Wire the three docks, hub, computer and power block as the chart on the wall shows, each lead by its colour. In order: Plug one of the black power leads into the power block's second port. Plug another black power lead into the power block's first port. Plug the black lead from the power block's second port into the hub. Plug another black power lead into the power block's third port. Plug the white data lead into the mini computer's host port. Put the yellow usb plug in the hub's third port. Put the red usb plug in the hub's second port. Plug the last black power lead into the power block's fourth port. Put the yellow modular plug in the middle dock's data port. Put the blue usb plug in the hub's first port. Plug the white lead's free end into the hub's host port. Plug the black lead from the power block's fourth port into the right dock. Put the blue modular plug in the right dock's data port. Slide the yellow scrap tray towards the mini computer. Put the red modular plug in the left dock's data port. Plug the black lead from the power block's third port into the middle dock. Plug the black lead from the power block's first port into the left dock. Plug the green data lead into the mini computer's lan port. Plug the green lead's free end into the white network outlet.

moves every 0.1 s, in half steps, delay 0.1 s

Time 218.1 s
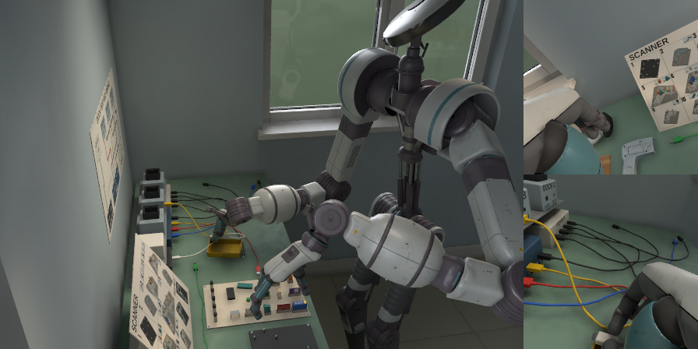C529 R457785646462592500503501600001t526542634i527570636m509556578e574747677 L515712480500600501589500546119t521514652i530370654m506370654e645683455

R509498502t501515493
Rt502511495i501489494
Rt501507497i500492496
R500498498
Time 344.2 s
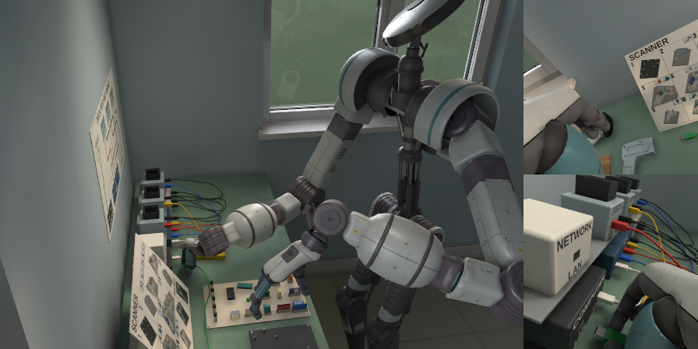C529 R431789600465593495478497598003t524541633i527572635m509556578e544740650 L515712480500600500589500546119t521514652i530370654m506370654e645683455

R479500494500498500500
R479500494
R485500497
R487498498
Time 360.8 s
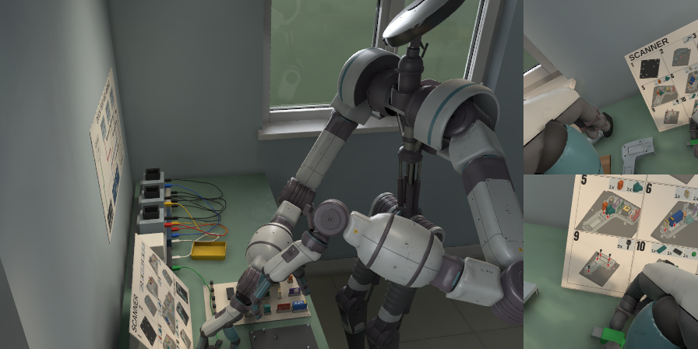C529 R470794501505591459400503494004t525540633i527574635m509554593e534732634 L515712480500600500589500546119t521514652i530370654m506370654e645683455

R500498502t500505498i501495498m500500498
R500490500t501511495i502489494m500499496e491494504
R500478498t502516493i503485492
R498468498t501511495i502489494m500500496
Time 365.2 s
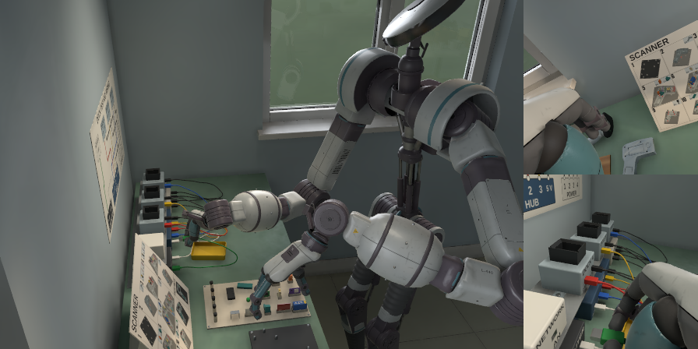C529 R433761604456590500491496599002t524542633i527573635m509556579e547741647 L515712480500600500589500546119t521514652i530370654m506370654e645683455

R475520495
R491508498
Rt502516493
Rt502512495i502487493m500500499
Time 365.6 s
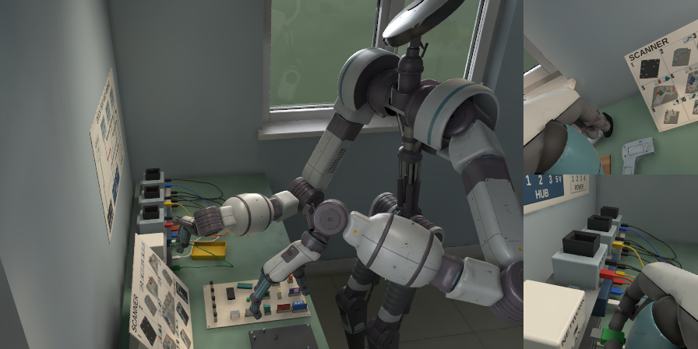C529 R427765603456590499491496600002t524542633i527573635m509556579e543738646 L515712480500600500589500546119t521514652i530370654m506370654e645683455

Rt502508497i502490495m500501498
Rt502507498i502491496m500500499
Rt501507498
hold
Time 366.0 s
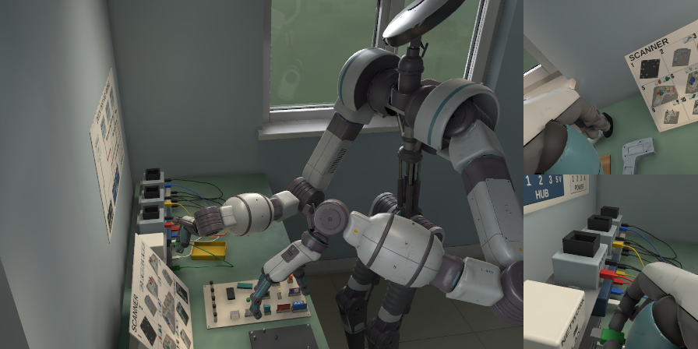C529 R427765603455590499491496600003t525541633i527572635m509556577e543739646 L515712480500600500589500546119t521514652i530370654m506370654e645683455

R498500498
R487502498497500496500
R479502498497498492500
R477500498
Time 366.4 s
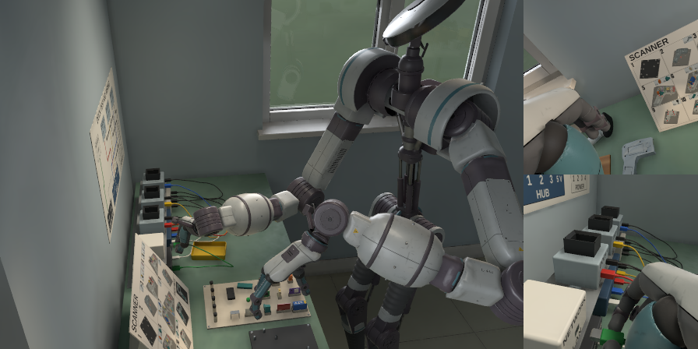C529 R426766603456590498491497600002t525541633i527572635m509556578e542738645 L515712480500600500589500546119t521514652i530370654m506370654e645683455

R483502497499500496500
R487500496
R489500498
R492500499
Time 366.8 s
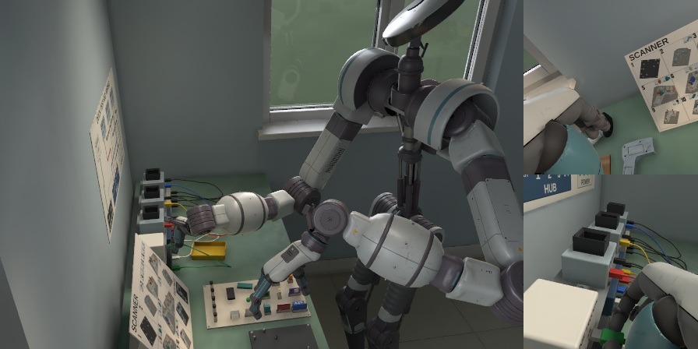C529 R422766602459591497490499600002t525541633i527572635m509556578e539736643 L515712480500600500589500546119t521514652i530370654m506370654e645683455

R492500499t501508497i501491495m500500501
Rt502510496i501489494
Rt503512496i502487493
Rt504514495i503486492
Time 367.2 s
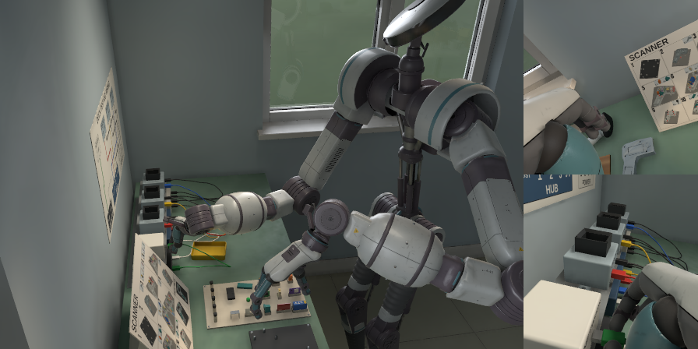C529 R421766602459591497490499600002t523541633i527572635m509556578e538736643 L515712480500600500589500546119t521514652i530370654m506370654e645683455

Rt504515494i503484491
Rt504517492i504483489
hold
hold
R502500500t504516493
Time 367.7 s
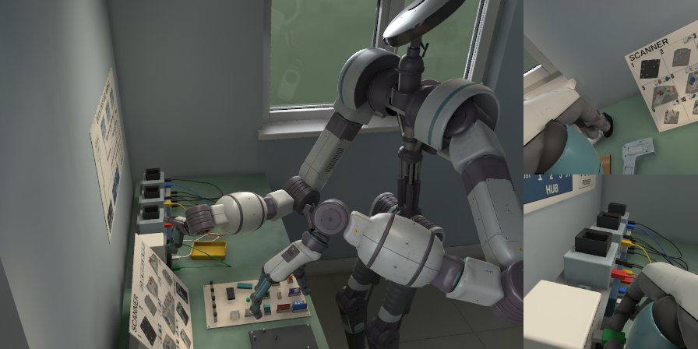C529 R421766602459591497490499600002t524542633i527572635m509556579e538736643 L515712480500600500589500546119t521514652i530370654m506370654e645683455

R509500502
R515502503500500500500
R515502503t503513494i503486492m500500499
R511500502t502509497i502490495
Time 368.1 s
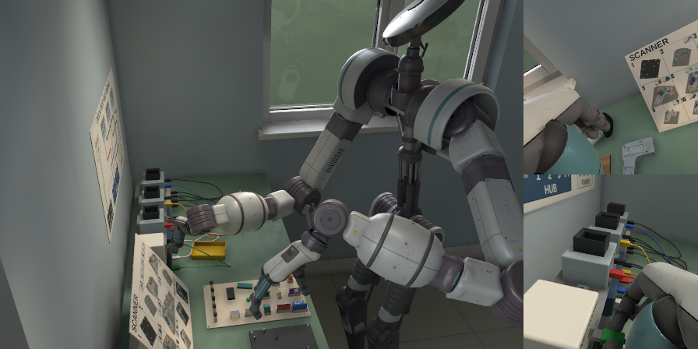C529 R423766602459591497490499599002t525542633i527572635m509556579e540737643 L514712480500600501589500546119t521514652i530370654m506370654e645683455

Rt502507498i502492496
hold
hold
hold
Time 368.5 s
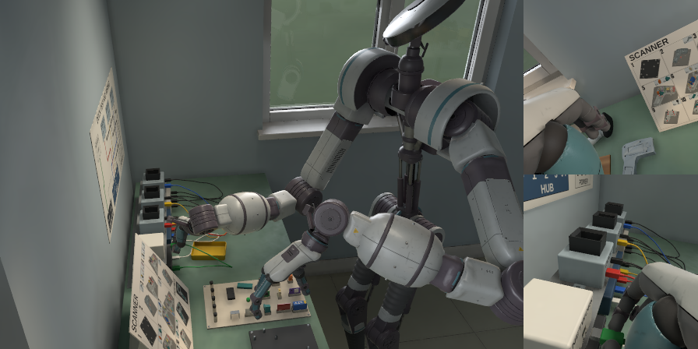C529 R424766603459591497490499599002t526541633i528572635m509556578e541737644 L515712480500600500589500546119t521514652i530370654m506370654e645683455

hold
R493498497500498500500
R489496494
R487496494
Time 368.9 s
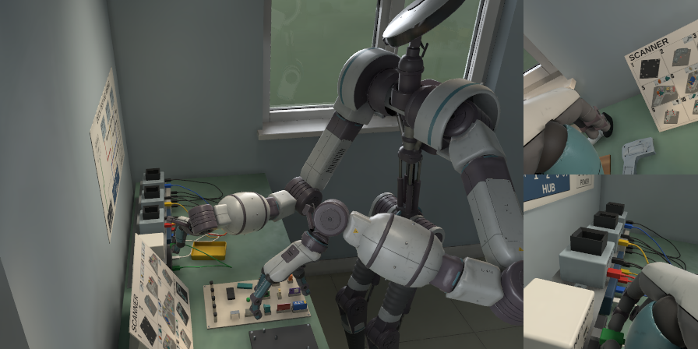C529 R423766602459591497489499599002t526541633i528572635m509556578e540737644 L515712480500600500589500546119t521514652i530370654m506370654e645683455

R489500496
R492502499
R491500498t501508497i501490495m500500501
Rt501510496i501489494
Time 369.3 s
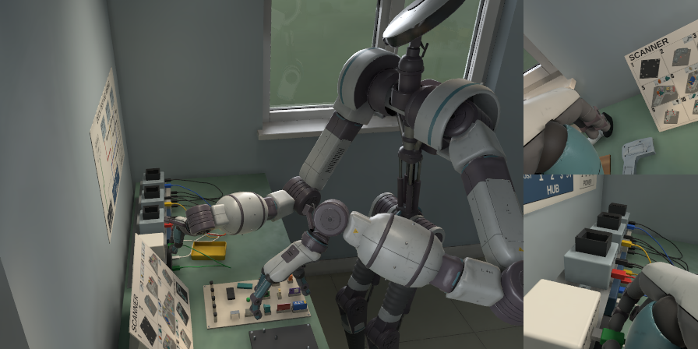C529 R422765602459591497489499599002t525541633i528572635m509556578e539736643 L515712480500600500589500546119t521514652i530370654m506370654e645683455

Rt502512495i502487493
Rt503514494i503486492
Rt503515493i503484490
Rt504517492i504482489
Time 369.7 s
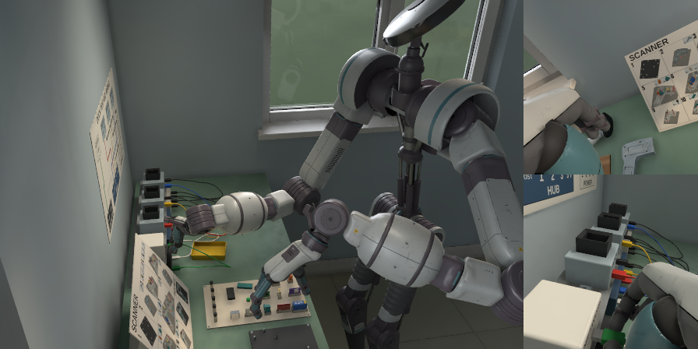C529 R422765602459591497489499599002t524542633i527572635m509556579e539736643 L515712480500600500589500546119t521514652i530370654m506370654e645683455

hold
R496502499
R502502500
R509502502e504504511
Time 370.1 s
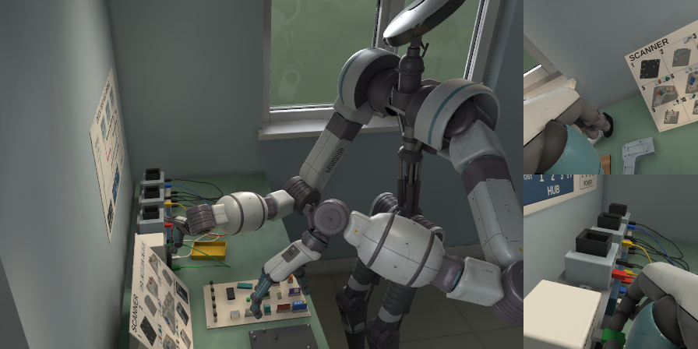C529 R422765602459591497489499599002t524541633i527572635m509556579e539736643 L515712480500600500589500546119t521514652i530370654m506370654e645683455

R513502504
R513500504t502514494i503486492m500500499
R510498500t501509496i502490494
Rt501507497i502492495
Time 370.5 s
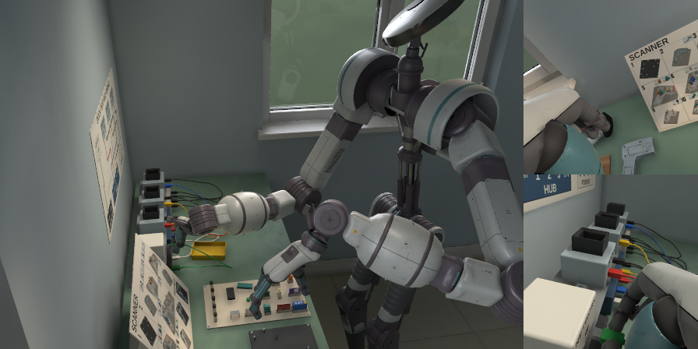C529 R424765602459591497489499599002t526541633i527572635m509556578e540737644 L515712480500600501589500546119t521514652i530370654m506370654e645683455

hold
R498500500
hold
hold
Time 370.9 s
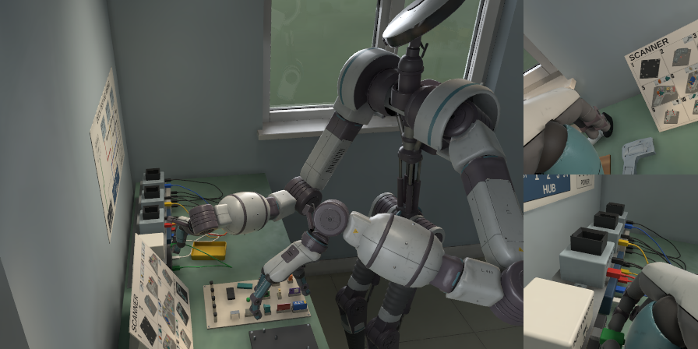C529 R424766602459591497489499599003t526541633i528572635m509556578e540737644 L515712480500600501589500546119t521514652i530370654m506370654e645683455

R500498500
hold
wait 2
R492504503503494504500
R487508506505490507500
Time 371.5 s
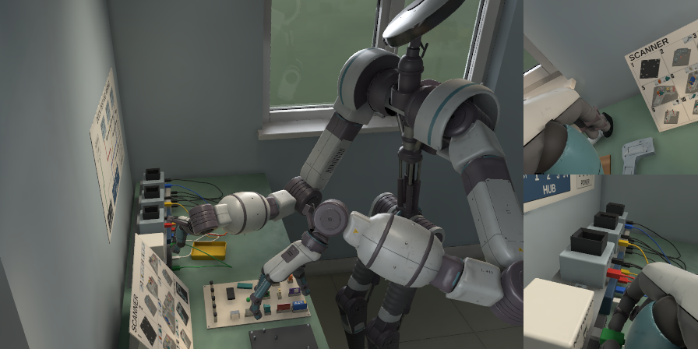C529 R424765602459591497489499599003t526541633i528572635m509556578e540737644 L515712480500600501589500546119t521513652i530370654m506370654e645683455

R487508504503492506500
R488502502
R489498498
R491500498
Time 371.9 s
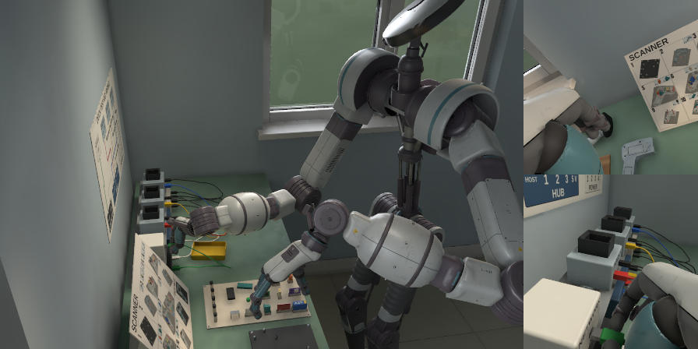C529 R422766603456590497485496599003t526541633i528572635m509556578e540737647 L515712480500600500589500546119t521514652i530370654m506370654e645683455

Rt501509497i501491495m500500501
Rt501511496i501489494
Rt501512495i502488493
Rt502514494i503486492
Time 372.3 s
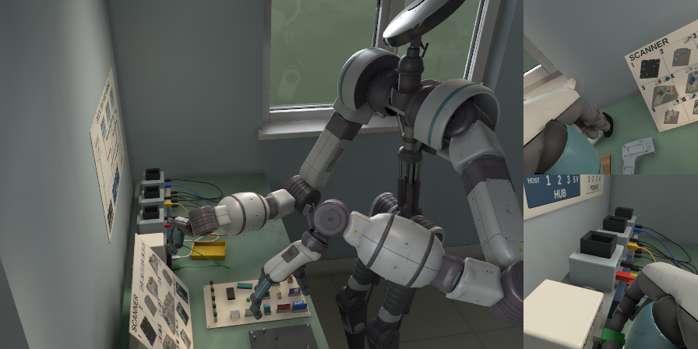C529 R421766603456590496485496599003t525541633i527572635m509556578e539737646 L515712480500600500589500546119t521514652i530370654m506370654e645683455

R496500501t502517493i503484491
R491500498t502518492i503483490
R483500495
R479500494
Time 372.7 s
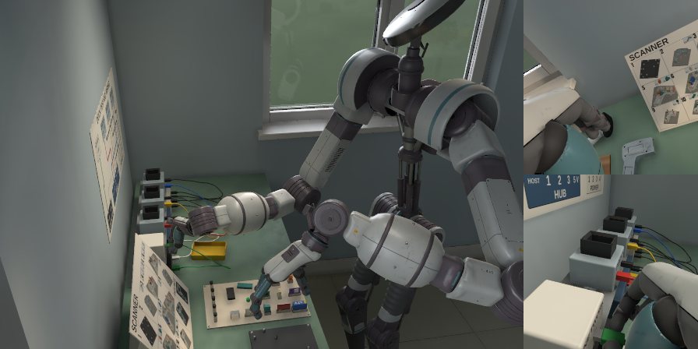C529 R420766603456590497485496599002t525542633i528572635m509556579e539737646 L515712480500600500589500546119t521513652i530370654m506370654e645683455

R476500492
Rt504516492i496484491
hold
R480502493
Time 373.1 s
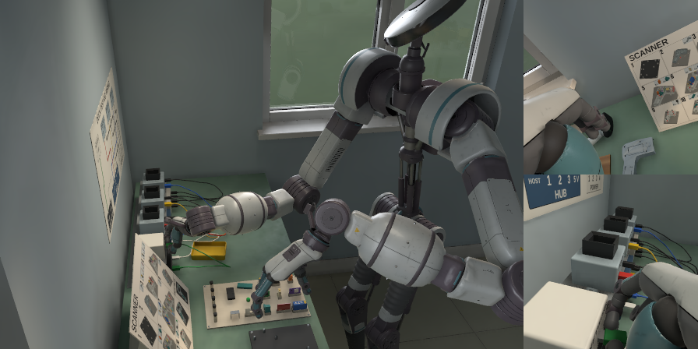C529 R419766602456590496486497599001t522543632i534572635m509556579e538736645 L515711480500600500589500546119t521514652i530370654m506370654e645683455

hold
R482500493t504512495i496485492
R493500497502496500500t501504499i497495498
R502500502500498500500t500499500i500501500
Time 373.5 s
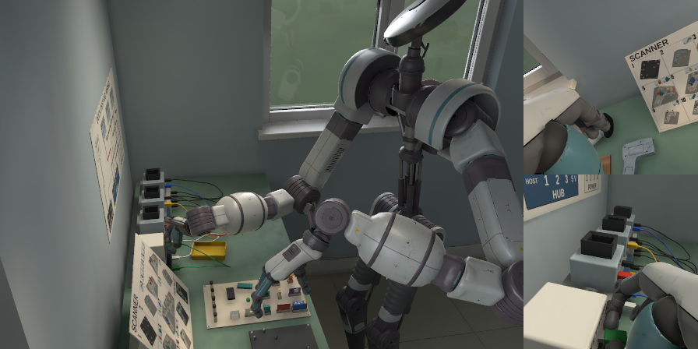C529 R419766602455589496487498599001t522543632i535571635m509556579e538736644 L515711480500600500589500546119t521514652i530370654m506370654e645683455

R507502503
Rt501499500
R513500502502500498500t500499500i501500500
R520498500502504500500t501497500i498504500m500499504
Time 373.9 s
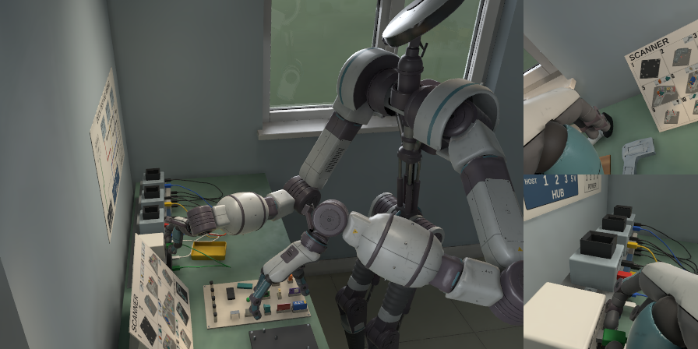C529 R420766603455589496486498599003t522541632i535573636m509556579e539737645 L514712480500600501589500546119t521513652i530370654m506370654e645683455

R527500501500504500500t501497500i496505500m500499506e511506504
R524502500500504500500i496505499
R514500501t501500500
Ri498500500m500500503
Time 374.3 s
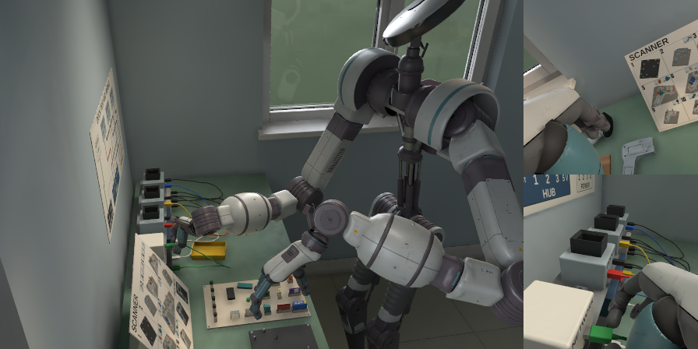C529 R424766603455589497489498599008t523538632i532578636m509555584e542738646 L515712480500600501589500546119t521514652i530370654m506370654e645683455

Ri498499500m500499505
Rt501500501i497499501m500499506
Rt501501501i497499500m500500506
R500500500500502500500t501504501i498496500
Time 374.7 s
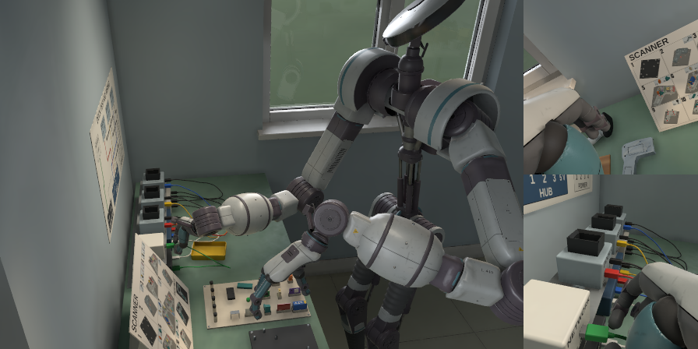C529 R425766603455589497489498599007t523539633i529578635m509554589e542738646 L515712480500600501589500546119t521514652i530370654m506370654e645683455

Ri499495500
R498498500t500504500i500495500
Rt500503500i501495500
Rt500503500i501495500
